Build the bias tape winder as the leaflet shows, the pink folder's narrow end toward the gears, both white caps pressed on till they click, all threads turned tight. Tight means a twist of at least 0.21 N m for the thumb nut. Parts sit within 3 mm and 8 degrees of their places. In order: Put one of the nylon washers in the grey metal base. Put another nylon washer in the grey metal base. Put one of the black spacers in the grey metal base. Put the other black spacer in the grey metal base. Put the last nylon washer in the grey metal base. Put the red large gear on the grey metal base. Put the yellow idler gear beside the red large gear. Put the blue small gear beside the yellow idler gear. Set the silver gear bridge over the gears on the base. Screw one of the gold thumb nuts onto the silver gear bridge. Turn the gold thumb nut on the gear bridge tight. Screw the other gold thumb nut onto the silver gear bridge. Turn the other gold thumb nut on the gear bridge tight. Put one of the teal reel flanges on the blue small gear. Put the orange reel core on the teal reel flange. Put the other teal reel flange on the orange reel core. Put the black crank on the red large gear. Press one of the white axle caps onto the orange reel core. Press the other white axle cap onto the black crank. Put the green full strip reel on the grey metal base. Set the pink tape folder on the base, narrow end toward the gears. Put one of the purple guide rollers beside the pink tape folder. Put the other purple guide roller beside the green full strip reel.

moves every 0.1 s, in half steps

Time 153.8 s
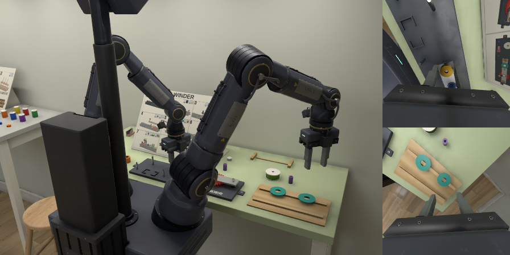C522 R596631487500600500596500528050e532541453 L480657540500600500570500571038e433538521

L497498499500436500500
hold
L498500501500498500500
hold
hold
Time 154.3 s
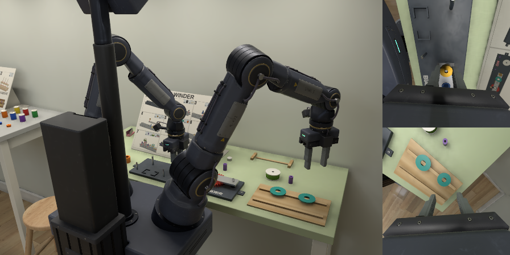C522 R596631487500600500596500528050e532541453 L481657540500600500556500583027e435538518

L497500499500508500500
L497500499500548500500
L497500499500590500500
L497500499500608500500
L497500499500612500500
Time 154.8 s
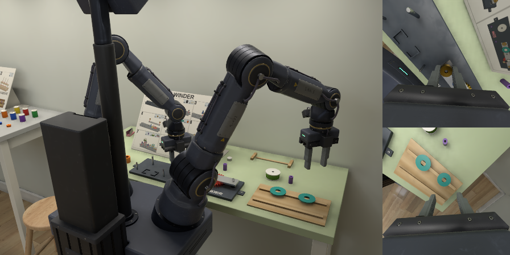C522 R596631487500600500596500528050e532541453 L481657540500600500595500530027e432539524

L497500499500612500500
L497500499500612500500
L497500499500610500500
L497500499500614500500
L497500499500612500500
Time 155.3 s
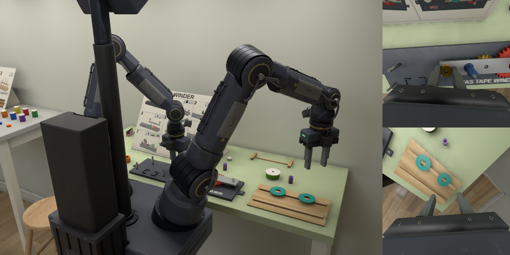C522 R596631487500600500596500528050e532541453 L481657540500600500579500439027e428540533

L497500499500612500500
L499500498500612500500
L499500498500612500500
L497500499500612500500
L497500499500612500500
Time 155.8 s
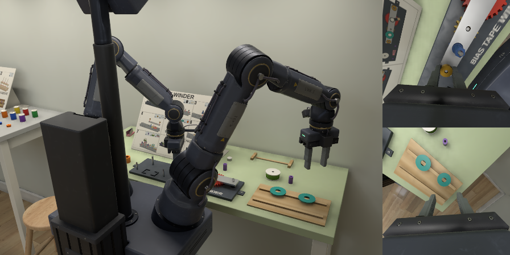C522 R596631487500600500596500528050e532541453 L481657540500600500475500403027e425543542

L497500499500612500500
L497500499500612500500
L497500499500614500500
L497500499500614500500
L497500499500614500500
